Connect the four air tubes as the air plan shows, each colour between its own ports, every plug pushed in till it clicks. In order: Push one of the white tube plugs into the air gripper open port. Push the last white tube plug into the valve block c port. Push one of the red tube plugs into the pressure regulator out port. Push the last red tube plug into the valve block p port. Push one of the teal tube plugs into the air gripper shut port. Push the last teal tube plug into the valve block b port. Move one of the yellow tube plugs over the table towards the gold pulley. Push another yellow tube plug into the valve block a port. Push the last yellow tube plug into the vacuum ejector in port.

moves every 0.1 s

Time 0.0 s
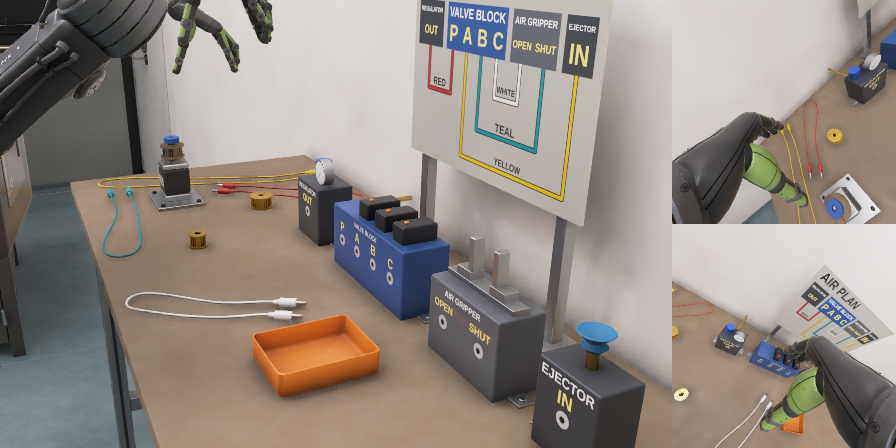C521 R460526523500600500596500526096t515488623i521606624m504606625r487607622l472604602e442510447 L434554622500600500404500473096t515512623i521394624m504394625r487393622l472396602e362558638

R499499498 L499499499
Rm500498500
Ri498500500m500481499r500489501l500498501
Ri496500500m500456485r500458494l502476507
Ri495500500m502444462r502436467l506446496
Rm502458456r503448447l507438468 L499498498
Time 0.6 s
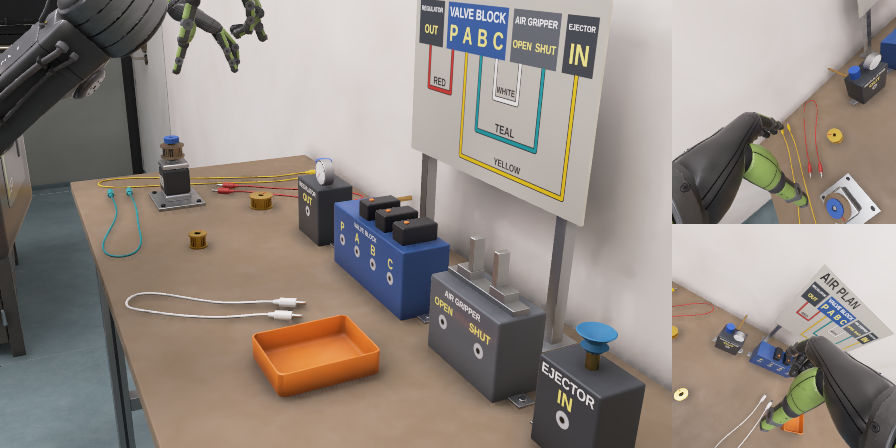C521 R460526522500600500596500526076t515488623i517605624m505553600r488551604l476564606e442510447 L434554622500600500404500473096t515512623i521394624m504394625r487393622l472396602e362558638

Ri498500500m502481468r502475456l504461454
Rl502488462
Rm500499494
Rt500501500i499499500m500500495r500501495l501501494
R500504496501501500500t500504501i500496501e499500496
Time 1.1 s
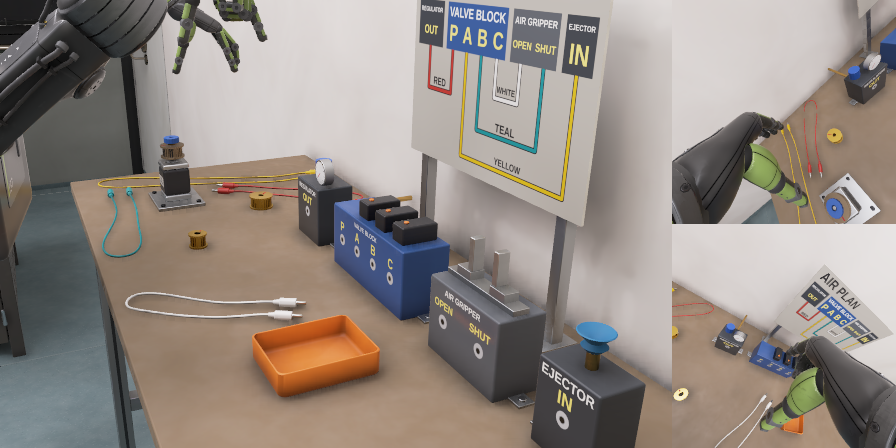C521 R460526522500600500597500526070t515489623i515604624m506543575r490540568l479539560e442510447 L434554622500600500404500473096t515512623i521394624m504394625r487393622l472396602e362558638

R502513492501504500500t500511503i500489503m500500497r500501496l500500497e498499489
R504525485501508501500t500505501i500496501m500500499l500499500e496498481
R506537479502511502500i500498500e498503475
R508546474503514503500t500502499i500498499m500500501l500500501e503513474
R509552471503516503500t500504500i500495500
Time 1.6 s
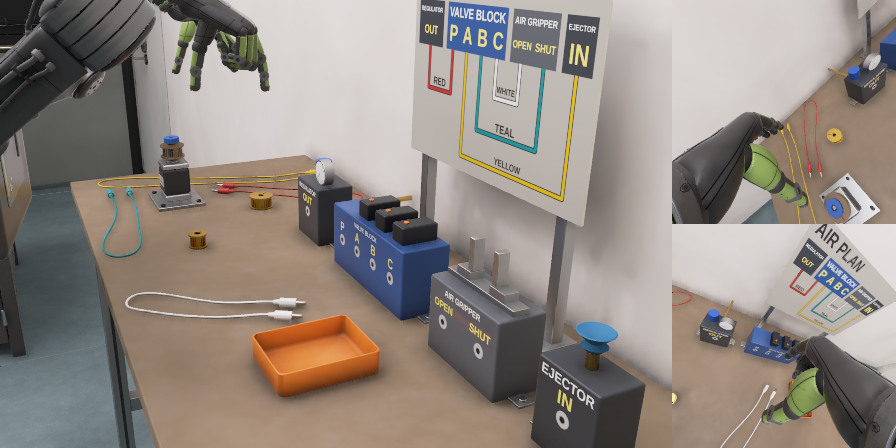C521 R462542514498600504599502510060t515495625i515597625m506543574r490540566l479539559e442512436 L434554622500600500404500473096t515512623i521394624m504394625r487393622l472396602e362558638

R510551470503520502500t500509499i500495500
R509546469504524500500t500505500i500495500
R508534472504526498500t500504499i500496498 L499499499
R506520476504527496500t500502498e496497495
R504509480503528495500t500508499i500494501m500500499l501500499e491484501
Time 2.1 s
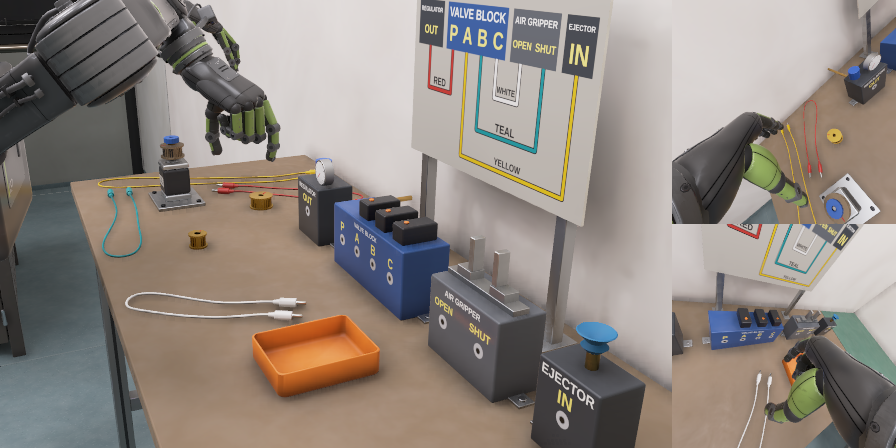C521 R468564500502599512594502466048t515504624i515589624m506543574r490540566l478539559e443519426 L434554622500600500404500473096t515512623i521394624m504394625r487393622l472396602e362558638

R503502483503527494500t500501499i500499500m501500500l501500500e487476506
R503499484503527493500t498499500i499500499e485473509
R503499484503527493500e484474512
R503499484503527494500e488480513
R504499484503527494500i500501500m499500500e489482514
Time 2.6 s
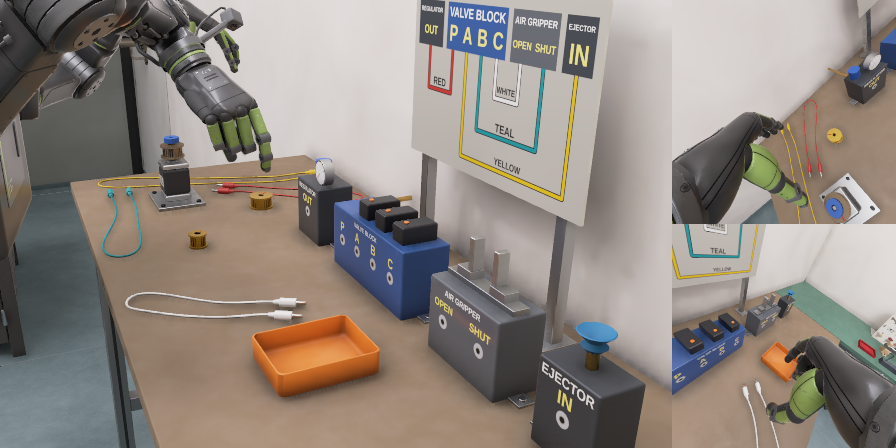C521 R471565491522597512561496421046t514505623i515589623m507543574r490540566l479539559e436507431 L434554622500600500404500473096t515512623i521394624m504394625r487393622l472396602e362558638

R504504485503527493500e492485516
R503512487504527493500e500494517
R501524489503524494500
R501535492502520495500
R500542495502517496500
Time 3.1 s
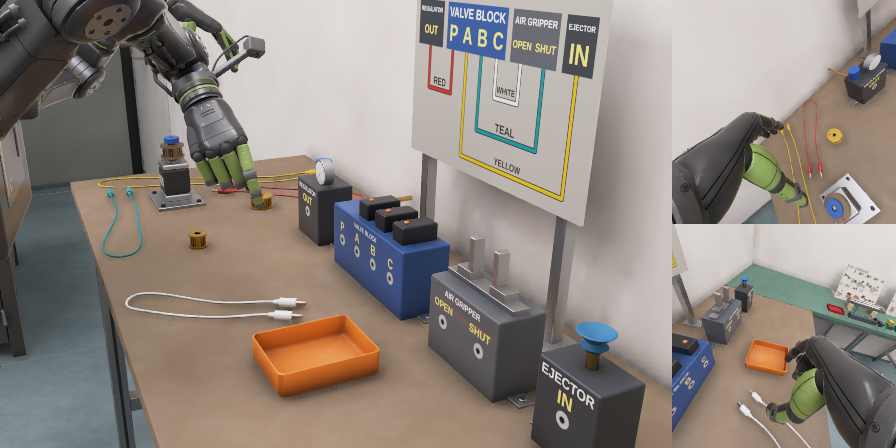C521 R473577485536593504520496402047t513505623i515589623m506543574r490540566l479539559e437506440 L434554622500600500404500473096t515512623i521394624m504394625r487393622l472396602e362558638

R500544497502513497500
R499544498502511498500
R499544498502510498500
R499543498502510497500
R499543498502510497500
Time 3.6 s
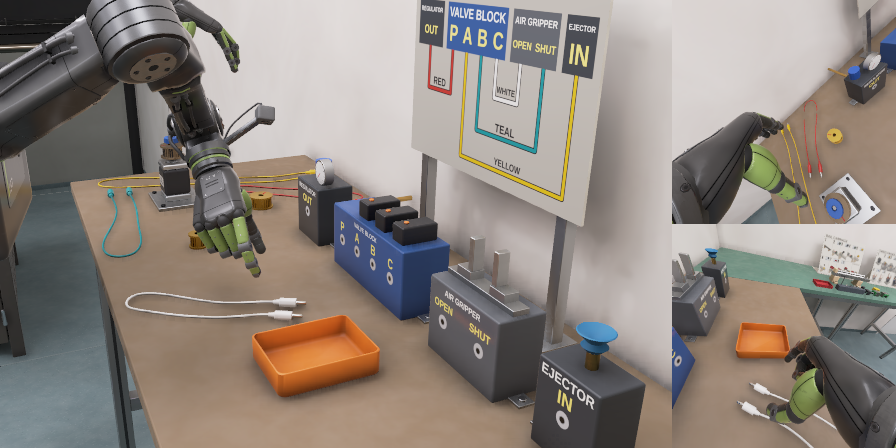C521 R473602485541591498499499400047t513505623i515589623m506543574r490540566l479539559e448518449 L434554622500600500404500473096t515512623i521394624m504394625r487393622l472396602e362558638

R499537498501509498500
R499526499501506499500
R499515499501503499500
hold
R499500499500500500500
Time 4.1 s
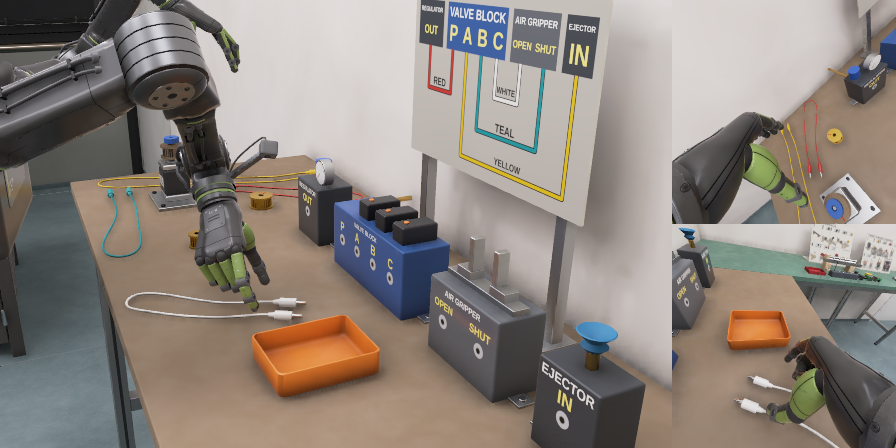C521 R473612484542590496491500400047t513505623i515589623m506543574r490540566l479539559e452526454 L434554622500600500404500473096t515512623i521394624m504394625r487393622l472396602e362558638

hold
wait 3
R499498498
hold
hold
R500499498
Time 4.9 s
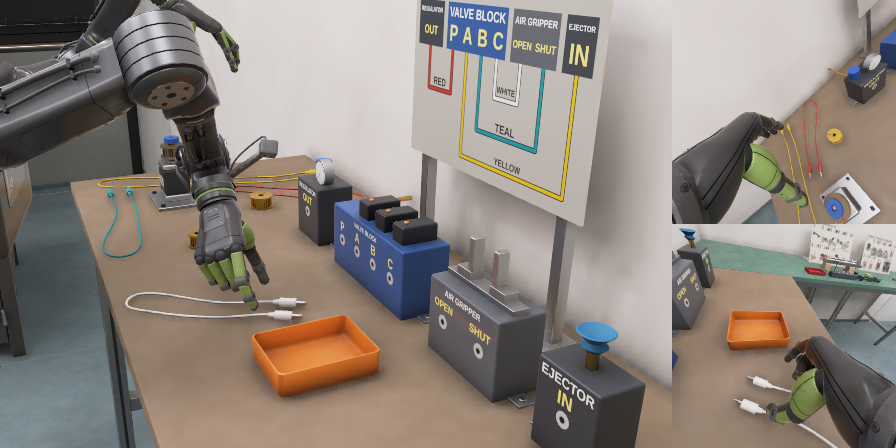C521 R473612484542591496491499400047t513505623i515589623m506543574r490540566l479539559e452526453 L434554622500600500404500473096t515512623i521394624m504394625r487393622l472396602e362558638

R506502494
R513505489
R516509487501501500500
R515512488e505515488
R508514492e507521490
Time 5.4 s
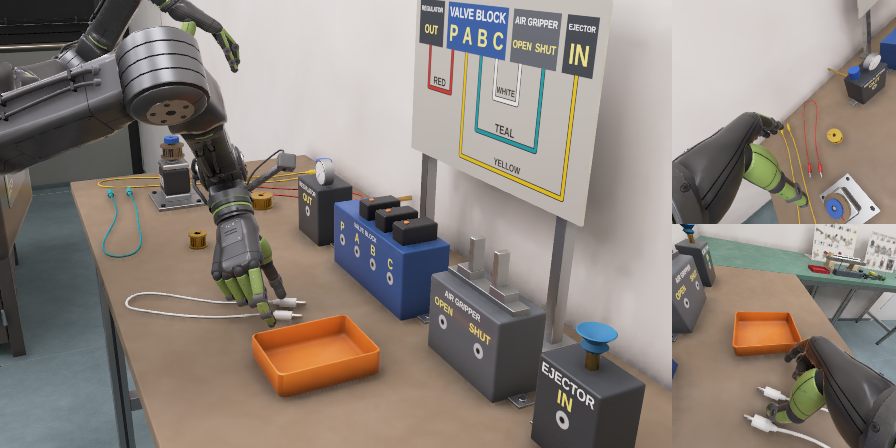C521 R480617479542591496490500401047t513505623i515589623m506543574r490540566l479539559e453530449 L434554622500600500404500473096t515512623i521394624m504394625r487393622l472396602e362558638

R502514497e506517497
R500508499
hold
hold
hold
R499502499
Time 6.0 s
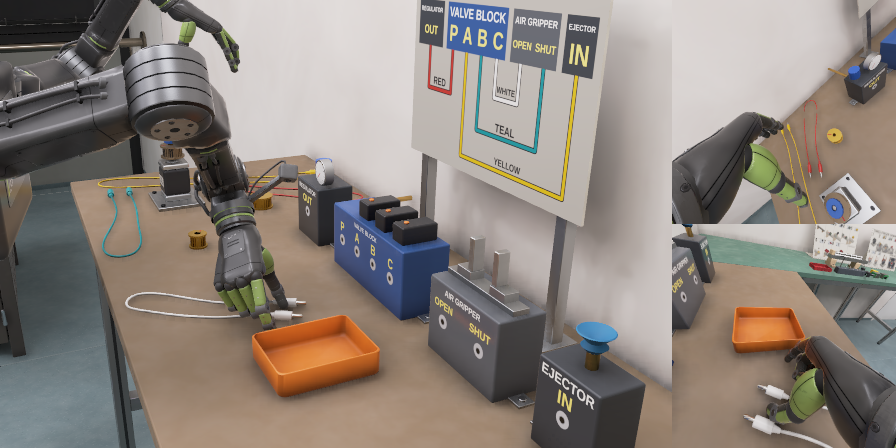C521 R480620479542591496490500401047t513505623i515589623m506543574r490540566l479539559e455534448 L434554622500600500404500473096t515512623i521394624m504394625r487393622l472396602e361558638

R499503499
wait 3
Rt500500499
R500501498
hold
Rt499501500
Rt499501500
R499500499
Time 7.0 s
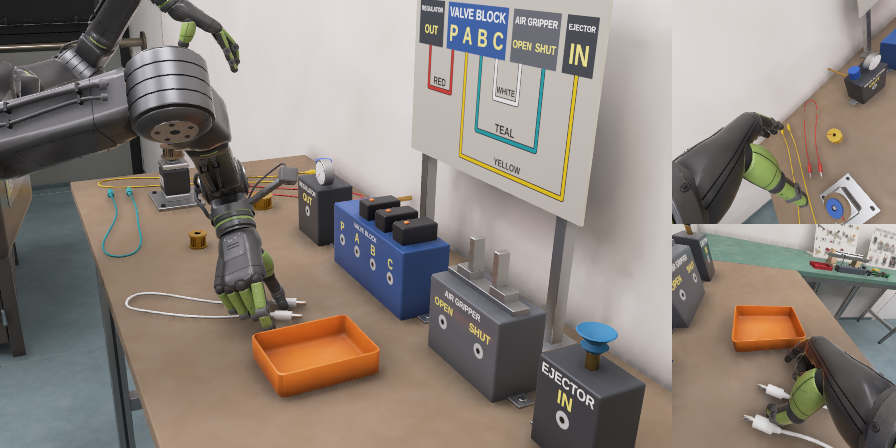C521 R480621479542591496490501401047t514505622i515589623m506543574r490540566l479539559e455535448 L434554622500600500404500473096t515512623i521394624m504394625r487393622l472396602e362558638

hold
R499501499t498501500
R499503498
R499504498t497501500
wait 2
R500501502t497502500
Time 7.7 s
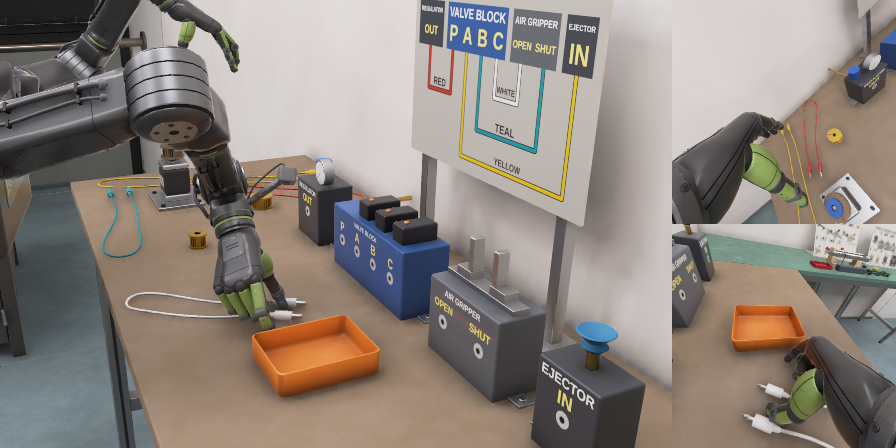C521 R480621479543590497490501401046t515505622i515589624m506543574r490540566l479539559e455535448 L434554622500600500404500473096t515512623i521394624m504394625r487393622l472396602e362558638

R500498506i500499500
R500498510
R500498512
R499499508
hold
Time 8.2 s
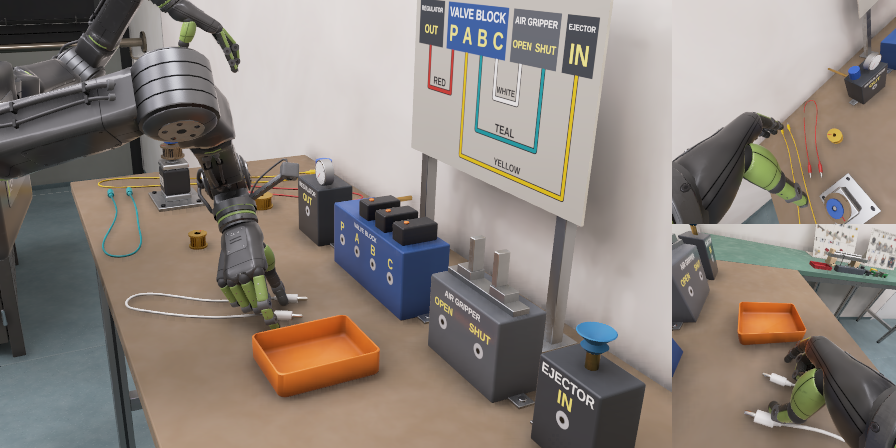C521 R480621484542591496490500401043t512508622i515588623m506543574r490540566l479539559e455535452 L434554623500600500404500473096t515512623i521394624m504394625r487393622l472396602e362558638

Rt499498500
R500499498t502499498i500497494
Rt503506492i501489484
Rt504510485i501489485
Rt502511486i501492490
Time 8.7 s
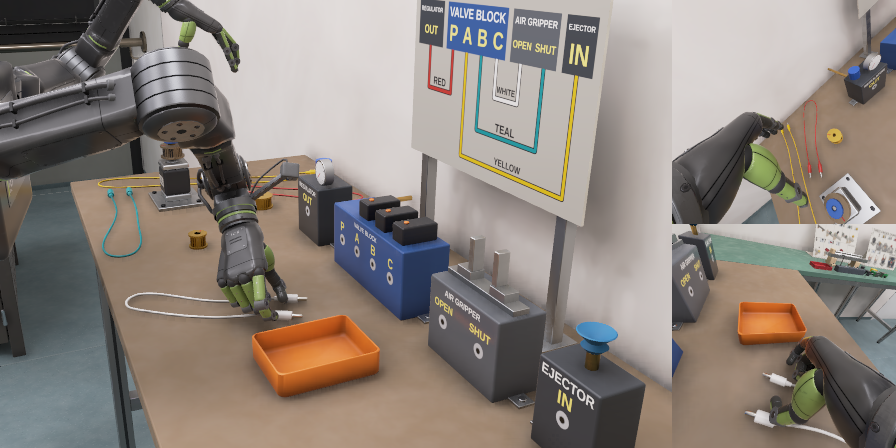C521 R481621484542591496490500401030t516515612i516577609m506543574r490540566l479539559e455535452 L434554622500600500404500473096t515512623i521394624m504394625r487393622l472396602e362558638

Rt500504492
Rt500502498
R500500499t500501499i500499500
R502503498t501504499i501497499m500500498r500500499l500500499
R503507497t501505499i501495500m501500500r501500500l500500501
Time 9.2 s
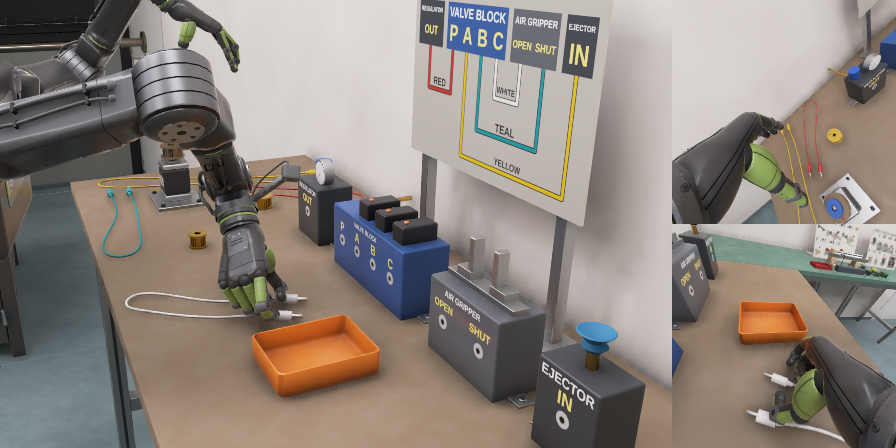C521 R481622484542591496490500401023t516520606i517573607m506543573r490540566l479539559e455536452 L434554622500600500404500473096t515512623i521394624m504394625r487393622l472396602e362558638

R502509498t501504500r500500501
R500508499i500496501m500500501r500500501l500500501
R499506499i500496500
R499503499t500502500i500497500
R499502499t500503500i500498500
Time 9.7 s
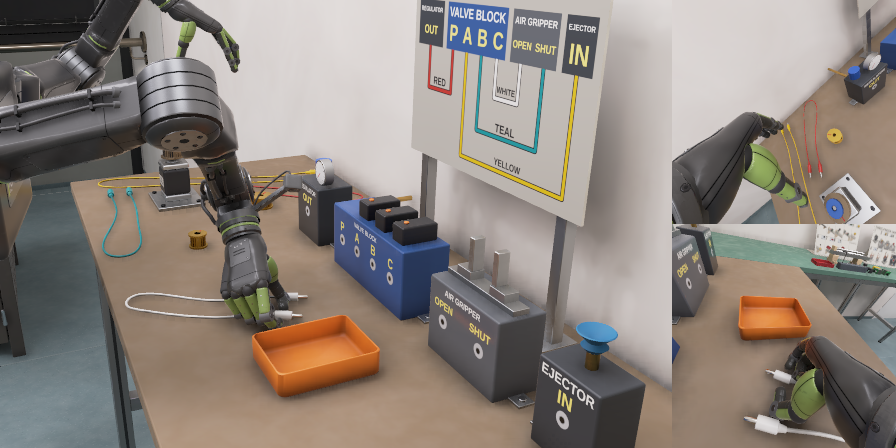C521 R482625484542591496490500401017t517523606i517567607m506543574r490540566l479539560e456538453 L434554622500600500404500473096t515512623i521394624m504394625r487393622l472396602e362558638

Rt500501500i500500501
Rt499502500i500497500m500500499r500500499l500500499
Rt500504499i501495498m500500497r500500497l501500497
Rt500506499i501493498
Rt500506499i501494498m500500497r500500497
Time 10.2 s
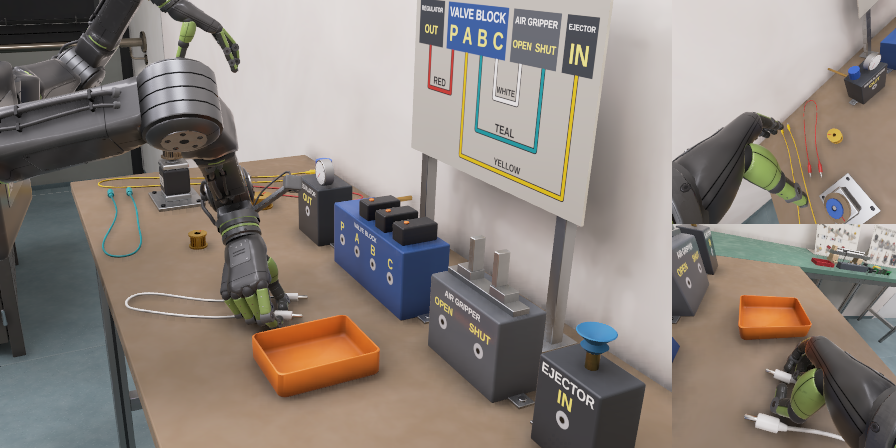C521 R482626484542591496490500401009t518529605i518562606m506543571r490540564l479539557e456539453 L434554622500600500404500473096t515512623i521394624m504394625r487393622l472396602e362558638

Ri501496499m500500497r500500497l501500497
Rt500504499i501497499m500500497r500500497
Ri500497500m500500497r500500497
Rt500503500i500496500m500500497r500500497l500500498
R500499499i500498500m500500497l500500498
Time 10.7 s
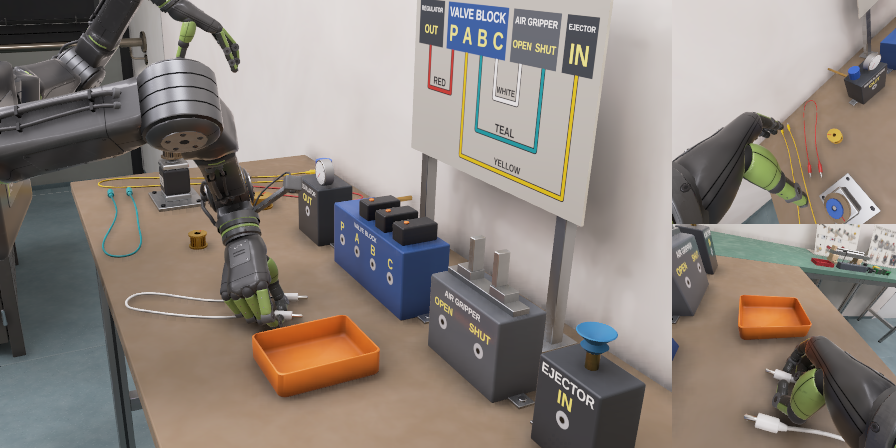C521 R482626483542591496490500401002t518533605i519558606m506543567r490540560l479539554e456539453 L434554622500600500404500473096t515512623i521394624m504394625r487393622l472396602e362558638

R500498499t500500501i500499501r500501498l500501498
R500495499t500501500i500498500m500501499
R500491499t499500500m500501500r499502500l500501500
R499482499t500501500i501497499m500501501
R499476499t500502500i501496499
